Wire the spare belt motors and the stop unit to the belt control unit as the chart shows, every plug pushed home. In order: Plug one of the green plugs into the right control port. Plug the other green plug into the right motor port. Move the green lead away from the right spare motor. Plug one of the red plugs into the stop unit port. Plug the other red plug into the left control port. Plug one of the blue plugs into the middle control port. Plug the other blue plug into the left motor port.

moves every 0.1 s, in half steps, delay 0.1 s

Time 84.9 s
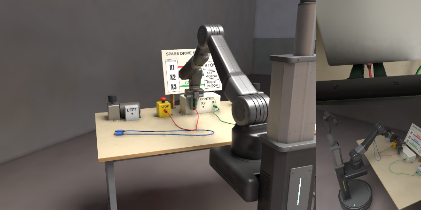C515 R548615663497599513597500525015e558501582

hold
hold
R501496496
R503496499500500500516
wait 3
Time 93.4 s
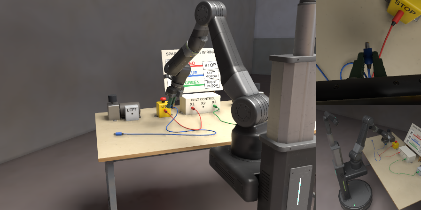C515 R512599624472593523563500578016e553479549

R606498543500532500500
R606498543501532498500
R606502543501534498500
R606504541500534500500
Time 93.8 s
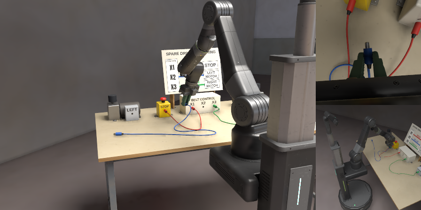C515 R534599634478593529580500560016e561478553

R606508541500532500500
R604512542501532498500
R595526543501530498500
R584538543501526498500
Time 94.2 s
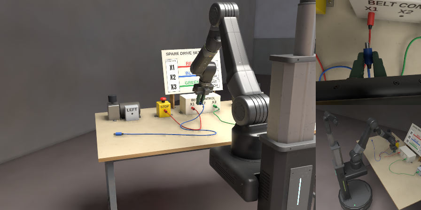C515 R557601644485593533592501539016e568480559

R555544547501518498500
R524542550503512499500
R501536548
R492528538500502500500
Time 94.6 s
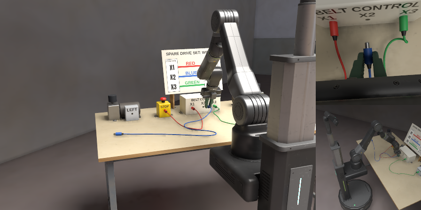C515 R569610654491593535597500525016e571487571

R494516521
hold
hold
hold
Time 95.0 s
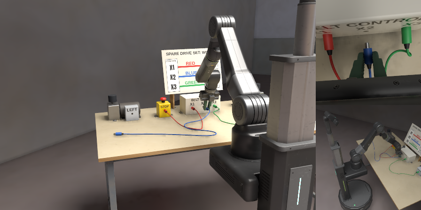C515 R568615660491593535597500524016e570492576

hold
hold
R498498499
R496498499
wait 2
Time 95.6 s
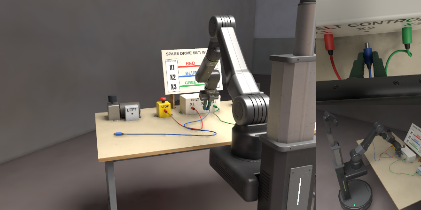C515 R567614660491593535597500525016e570492576

hold
R502500507
R500500517502500501500
R497500518
R497498514
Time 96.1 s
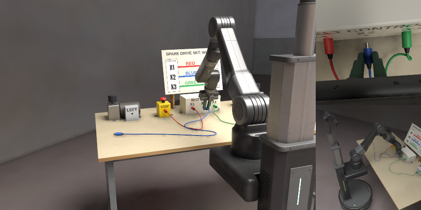C515 R567615662491593535597500525016e570493577

R498498512
R498498512
R498498512
R495498513
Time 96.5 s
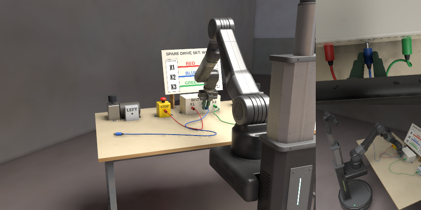C515 R567615665491593535597500525016e570494578

R497498514
R496498516
R495498518
R495500519
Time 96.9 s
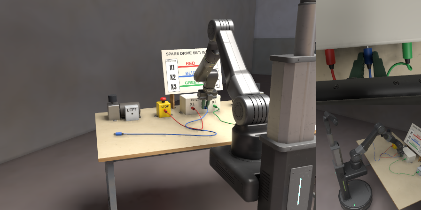C515 R566615667491594534597500525016e569496580

R495500518
hold
hold
R500498504
R501500496
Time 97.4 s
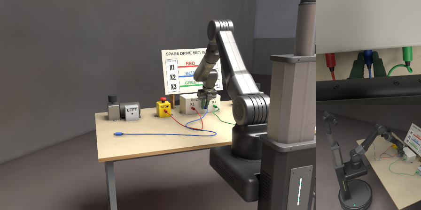C515 R566615668491594534597500524016e569496580

R502498494
hold
hold
R501498498
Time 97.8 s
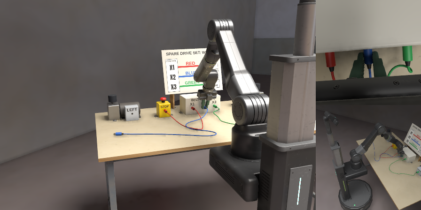C515 R566615668491593535597500525016e569496580

R500498500500500500515
hold
hold
hold
hold
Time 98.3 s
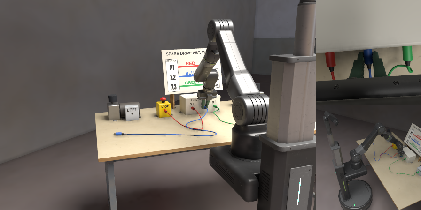C515 R566615668491593535597500525016e569496580

hold
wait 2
R503474486
R502448473500498500500
R484436457500492500500
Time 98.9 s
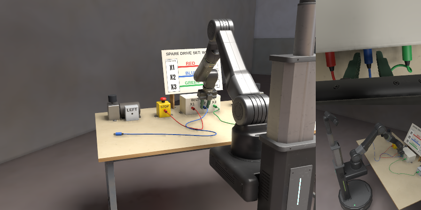C515 R566613667491593535597500525031e569494578

R462444449500486500500
R434460443500480500500
R414476439498474499500
R406486438498470499500
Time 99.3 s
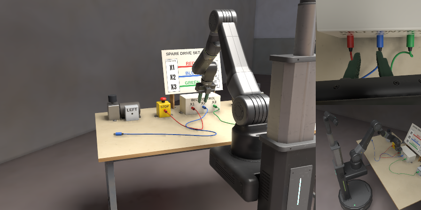C515 R559601657488593535594500534031e568485567

R406492438500468500500
R407496436500470500500
R407496436500470500500
R405498435499470502500
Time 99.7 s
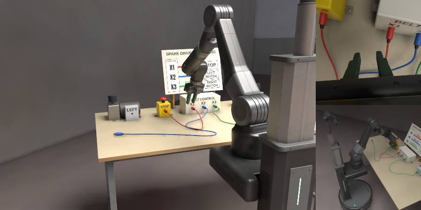C515 R538600643481593531584499554031e561481559

R406498438499470502500
R407500436498470499500
R407498436498470499500
R407498436500470500500
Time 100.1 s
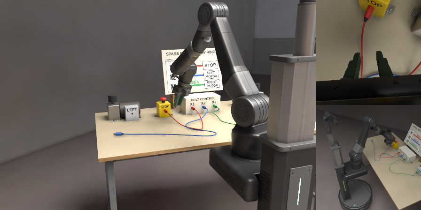C515 R518600630475593525570499571031e554480552

R409498437499470502500
R409500437499470502500
R409500437500470500500
R409498437500470500500
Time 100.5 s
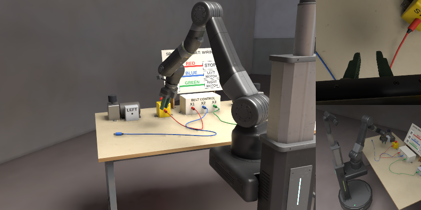C515 R498600616470594519553499585031e547480546

R409498435498468499500
R409500435498468499500
R409502437499470502500
R409504437499470502500
